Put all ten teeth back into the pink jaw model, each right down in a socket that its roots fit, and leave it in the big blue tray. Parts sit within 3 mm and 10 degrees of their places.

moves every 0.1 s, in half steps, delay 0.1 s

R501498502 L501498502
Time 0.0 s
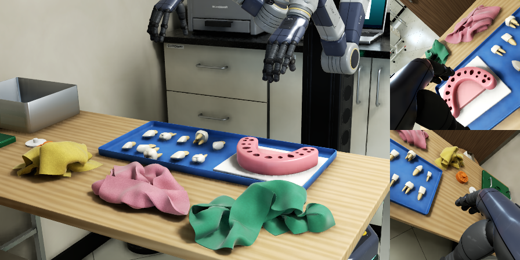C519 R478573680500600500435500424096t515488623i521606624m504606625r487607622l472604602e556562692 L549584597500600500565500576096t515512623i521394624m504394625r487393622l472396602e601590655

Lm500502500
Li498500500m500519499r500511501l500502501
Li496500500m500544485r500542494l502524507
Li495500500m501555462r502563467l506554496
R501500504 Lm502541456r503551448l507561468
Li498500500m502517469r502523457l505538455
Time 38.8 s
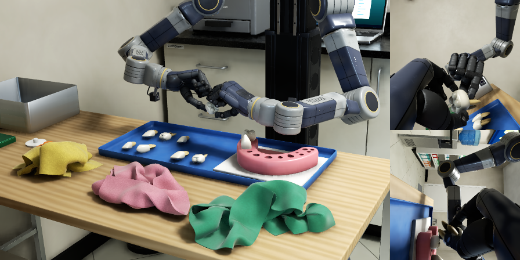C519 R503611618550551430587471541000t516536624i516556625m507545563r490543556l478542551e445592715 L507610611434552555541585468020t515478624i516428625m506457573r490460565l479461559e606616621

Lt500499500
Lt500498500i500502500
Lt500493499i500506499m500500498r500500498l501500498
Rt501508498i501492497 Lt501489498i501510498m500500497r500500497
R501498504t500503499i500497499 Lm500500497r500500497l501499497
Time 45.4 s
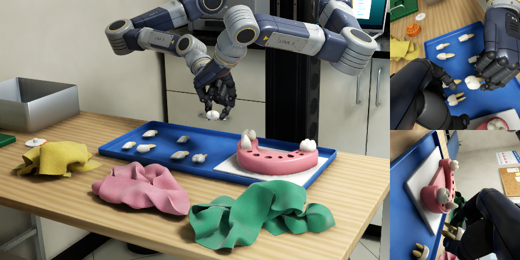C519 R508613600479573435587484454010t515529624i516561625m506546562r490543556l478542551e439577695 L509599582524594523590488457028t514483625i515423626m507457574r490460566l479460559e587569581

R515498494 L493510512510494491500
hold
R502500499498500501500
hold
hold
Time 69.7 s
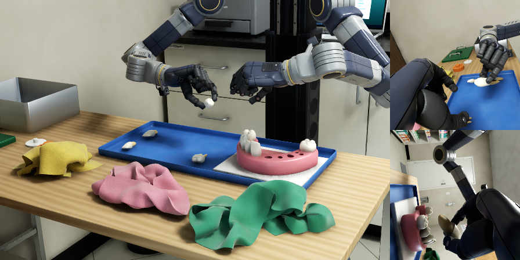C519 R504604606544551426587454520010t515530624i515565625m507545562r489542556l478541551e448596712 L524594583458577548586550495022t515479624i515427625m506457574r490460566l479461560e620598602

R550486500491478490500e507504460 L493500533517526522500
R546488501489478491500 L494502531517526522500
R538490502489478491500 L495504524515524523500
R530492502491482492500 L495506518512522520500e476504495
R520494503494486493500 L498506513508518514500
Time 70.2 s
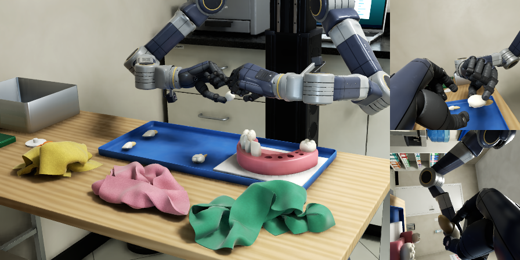C519 R516601606563540433576450542010t515530624i515565625m507545562r489542556l478541551e451599702 L522594591457559568571569485022t515479624i515427625m506457574r490460566l479461560e612603603

R511496503 L498502509504510507500
hold
hold
hold
L501504518497500497500
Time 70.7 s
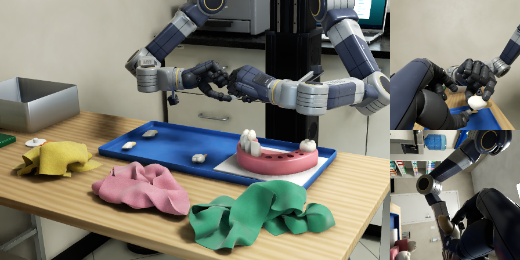C519 R518600606567537436573449546010t515530624i515565625m507545562r489542556l478541551e452599699 L522595593459555573566573482022t515479624i515427625m506457574r490460566l479461560e610603602

L501508533496500493500
L499508534
L496510528t499498500i500503500
L496510522t500496500i501504500m500500499l500500499
L497508518t499497500i500502500m500499500l500499500
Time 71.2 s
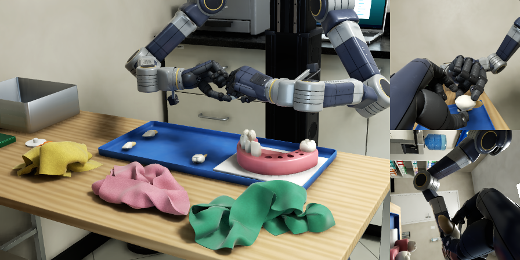C519 R518600606567537435573449546010t515530624i515565625m507545562r489542556l478541551e452599699 L521597600461558572569570481021t515478624i515428625m506457574r490460566l479461560e611606606

L498506513t500498500i500502500l500499500
L499504511t500494499i500506499m500500499r500500499l500500499
Lt500499500i500501500m500500501r499500500l500501500
Lt500495499i500504499m500500499r500500499l500500499
Lt500500501i500500501m500500501r500500501l500500501
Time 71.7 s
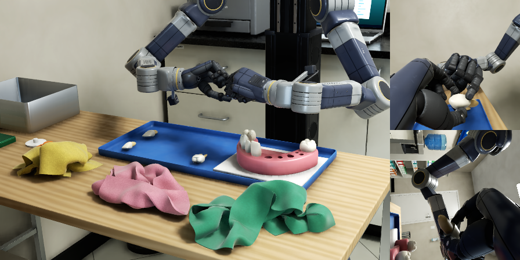C519 R518600606567537435573449546010t515530624i515565625m507545562r489542556l478541551e452599699 L521599602461558572569570481014t515473624i515432625m506456574r490460565l479461559e611607608

Lt500496499i500505499m500500499r500499499l500500499
Lt501492498i501508498m500500497r500500497l501500497
Lt501489497i501511497r500500497l501500497
Rt501509497i501492498 Li501509498m500500497r500500497l501499497
R499500502t500503499i500497499 Lm500500497r500500497l501500498
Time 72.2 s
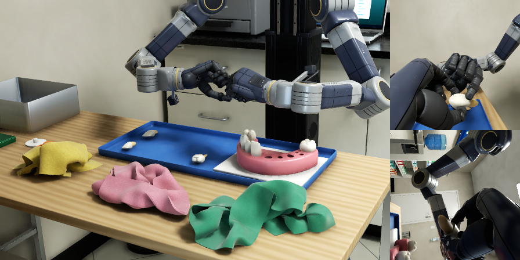C519 R518600606567537435573449546010t515530624i515565625m507545562r489542556l478541551e452599699 L521599602461558572569570481009t515470624i516436624m506456571r490460563l479461556e611607608

R497498505t500499500i500501500 L502498499m500500497l500500498
R491496513t500498500i500502500 L502494493i501509498m500500497r500500497l500500498
R487496520t500497500i500503500 L504488484498498499500m500500497l500500498
R482496524502504501500t500493500i500505500m500500501r500500501l500500501 L507482481495494495500
R477496527504508505500t500495500m500499505r500500503l500500503e488492537 L511478480490490493500m500500497r500499498l500499498
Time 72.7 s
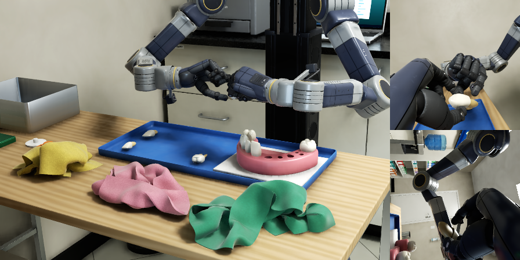C519 R516600608567537435573449546013t515528624i515567625m507545562r489542556l478541551e452600701 L521598600461558571569570481009t515470624i515436625m506456566r490460559l479460553e611606607

R469498530507514509500t500494500i500504500m500498507r500499503l500499503 L516474475484484488500
R459502532510520512500m500498508r500498507l501498505 L518474470480478483500e535470484
R454506534510522514500m500500506l501499503 L523476464478476481500m500499499r499499499l500499499
R449510533510522512500m500500504r500500504l500500503 L528480461478476481500
R446512530510522512500m500501503r500500502l500500502e494484560 L530482458478476481500
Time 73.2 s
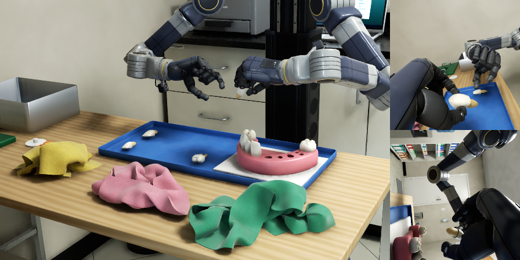C519 R505601617551548429584454529022t514521624i515573625m507543572r490540564l478540557e449598716 L526592590459575552582556484009t515470624i515436625m507456563r490459557l478459551e619600603

R446514528510522512500r500500502e493480556 L530484458478476481500r500498499
R446516528510522514500l501500501e496482553 L530488458478476481500
R448516527510520514500l501500501e499482548 L530492458478476481500
R447516526510520512500e502482545 L532494460477476479500
R446520524510522512500e504482543 L532498460477476479500
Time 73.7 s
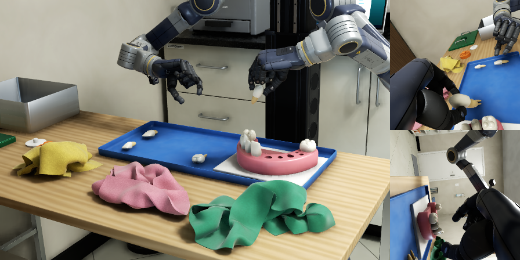C519 R489606623529559425592463507023t514521624i515573625m507544574r490540566l479540559e449594731 L534589577465590526593537495010t515470624i515436625m507455563r490457556l478459551e628592601

R446522524510522514500l500499501e503482541 L530502460478478481500
R448522523512522513500e505482538 L530504460478478481500
R448524523510522512500e506482536 L530508460478476481500
R448526521510522512500 L531514462478476481500
R450528521510522512500 L527520465478476481500
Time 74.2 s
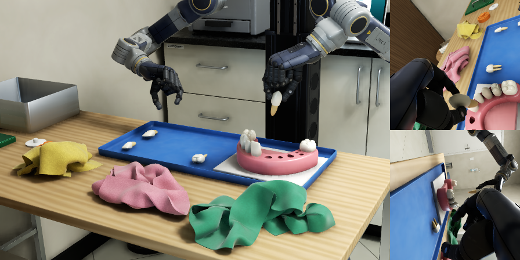C519 R473613629506568427595474484023t515521624i515573625m507544574r490540566l478539560e450589743 L543591564480598501597520510010t515470624i515436625m507455563r490457556l478459551e635584601

R454530520510522514500 L524528468478476481500
R461532515510522514500 L518532476478476481500e514490506
R470530511510522512500 L513534486478476481500
R481528507509518510500e495482512 L505528496480480483500
R491522505507514509500e491482507 L501522502486486487500
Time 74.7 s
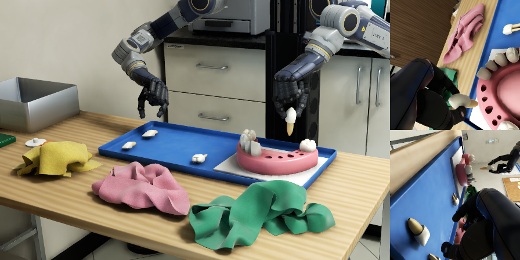C519 R461621633484574435592487462023t515521624i515573625m507544574r490540566l478539560e452586750 L549600557500598479595507530010t515470624i515436625m507455563r490457556l478459551e639582603

R499510502 L501512502492492494500
R501502502 L501502502
hold
hold
R501516504 L501522502501502502500
R503530503501500502500 L500546500503502503500
